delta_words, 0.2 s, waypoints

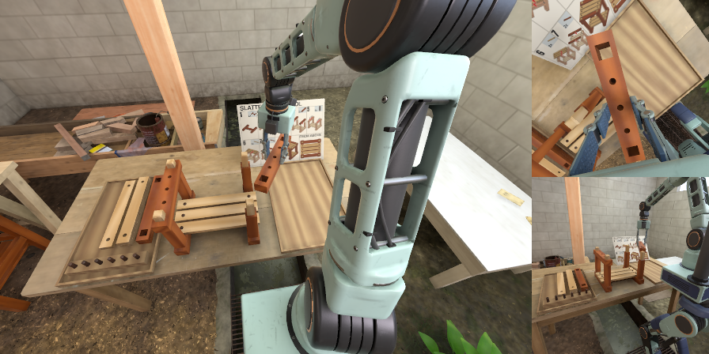R 31 475 512, 0 100 1, 93 0 -35, 43. Base. Camera 1457, 0 75 66, 100 0 0

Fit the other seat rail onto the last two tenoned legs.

R left 24 up 22 near 20 ccw 9 close 10
